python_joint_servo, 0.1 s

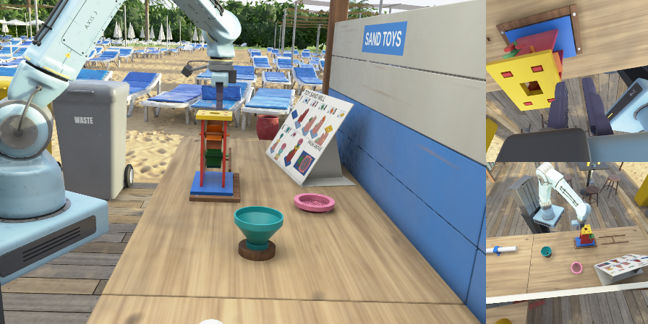R joints 42 27 26 98 -32 68 32, 519 -196 268, 0 0 -100, -88 -47 0, 18. Torso joints 542. Base. Camera -527 -778 439, 87 42 -27, 44 -89 4
arm.servo_j([0.734, 0.470, 0.461, 1.713, -0.565, 1.185, 0.567])
arm.gripper.move(0.018)
torso.move(0.542)
base.move(0.000, 0.000, 0.000)

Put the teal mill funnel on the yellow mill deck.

arm.servo_j([0.847, 0.430, 0.447, 1.785, -0.529, 1.141, 0.458])
